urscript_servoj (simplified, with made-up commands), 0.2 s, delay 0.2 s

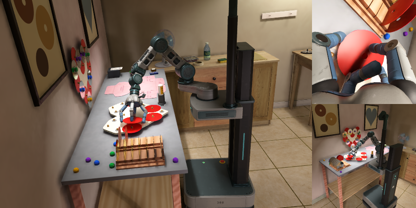R joints 33 -53 32 112 -39 11 36, 537 258 59, 7 69 -72, 100 -1 8, 112, tips 0 -66 157, 29 0 157, 0 65 158, 24 0 98. Torso joints 577. Base. Camera 240 1659 793, 9 -91 -41, -99 -6 -9
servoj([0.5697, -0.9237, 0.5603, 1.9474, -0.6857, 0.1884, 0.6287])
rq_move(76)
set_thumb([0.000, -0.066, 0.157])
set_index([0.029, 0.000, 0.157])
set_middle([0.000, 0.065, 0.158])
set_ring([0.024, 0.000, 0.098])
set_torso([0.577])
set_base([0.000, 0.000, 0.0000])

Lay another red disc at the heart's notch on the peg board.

servoj([0.5694, -0.7681, 0.6008, 1.7676, -0.7821, 0.4765, 0.6446])
rq_move(100)
set_thumb([0.000, -0.061, 0.157])
set_middle([0.000, 0.058, 0.158])
set_ring([0.023, 0.000, 0.098])
set_base([0.000, 0.000, 0.0003])
